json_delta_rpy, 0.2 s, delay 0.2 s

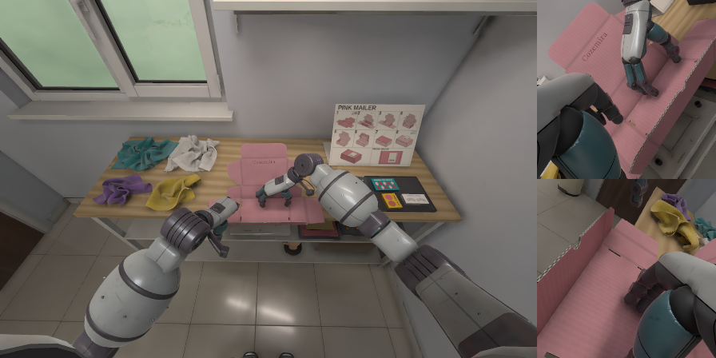R 619 -19 782, 0 0 -100, 0 100 0, 83, tips 21 7 154, 29 111 155, 6 109 154. L 477 154 873, 16 10 -98, -91 40 -11, 70, tips 23 3 153, 21 -120 155, 9 -54 93. Base. Head 1 50. Camera 139 1 1515, 64 1 -76, 2 -100 0

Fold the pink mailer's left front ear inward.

{"right": {"grip": 0.71}, "left": {"position": {"x": -14.3, "y": 16.6, "z": 3.5}, "rotation": {"roll": 2.3, "pitch": -0.2, "yaw": -7.2}, "grip": 0.70}}
